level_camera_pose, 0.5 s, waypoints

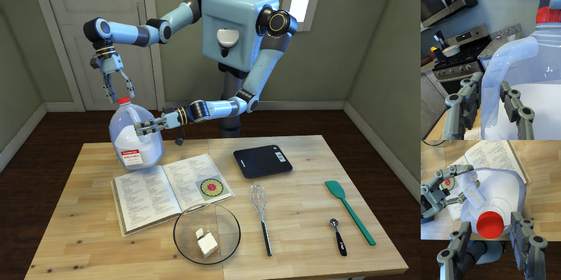R -299 487 816, 27 91 -33, -96 28 -2, 56. L -238 552 723, -92 7 -39, -33 40 85, 22. Camera 804, 2 64 77, 100 -3 0
R425622454527591467404528498056 L440638431408507461467540585022

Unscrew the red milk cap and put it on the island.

R426624453527590467404528497056 L440637431408506460466539585000
